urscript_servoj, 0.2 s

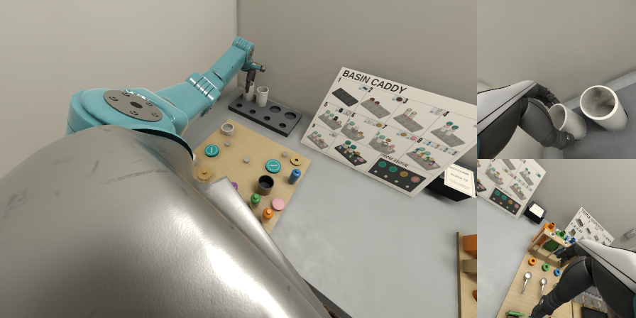R joints 26 57 0 124 53 -91 27, 461 -371 201, 1 0 -100, 100 0 1, 96, tips 15 -12 123, 21 106 124, 4 106 125. L joints 55 45 -8 45 25 -62 15, 575 649 92, 0 3 -100, -77 -64 -2, 63, tips 15 -8 124, 21 -85 126, 4 -86 125. Torso joints 314. Base. Camera 106 59 538, 32 47 -82, 83 -56 0
servoj([0.4527, 0.9940, 0.0053, 2.1562, 0.9198, -1.5963, 0.4756]) # right
rq_move(0) # right
set_thumb([0.015, -0.012, 0.123]) # right
set_index([0.021, 0.106, 0.124]) # right
set_middle([0.004, 0.106, 0.125]) # right
servoj([0.9569, 0.7918, -0.1417, 0.7885, 0.4345, -1.0760, 0.2653]) # left
rq_move(88) # left
set_thumb([0.015, -0.008, 0.124]) # left
set_index([0.021, -0.085, 0.126]) # left
set_middle([0.004, -0.086, 0.125]) # left
set_torso([0.314])
set_base([0.000, 0.000, 0.0000])

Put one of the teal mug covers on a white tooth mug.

servoj([0.9635, 0.7999, -0.1402, 0.8112, 0.4356, -1.1036, 0.2671]) # left
rq_move(86) # left
set_thumb([0.015, -0.007, 0.124]) # left
set_middle([0.004, -0.085, 0.125]) # left
